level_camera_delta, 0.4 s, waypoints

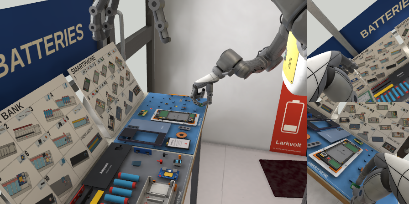R 209 575 1172, -4 98 -17, -100 -2 10, 1, tips 18 38 122, 19 64 124, 7 48 74, -11 45 66. L -37 118 542, 0 100 0, 96 0 -27, 104, tips 9 10 133, 25 -112 135, 6 -113 135, -11 -113 131. Base. Camera 1464, 0 43 90, 100 1 0

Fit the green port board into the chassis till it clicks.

R465499445500499500499t500502499i500498499m500500500r500500500 L499500499 B500500500
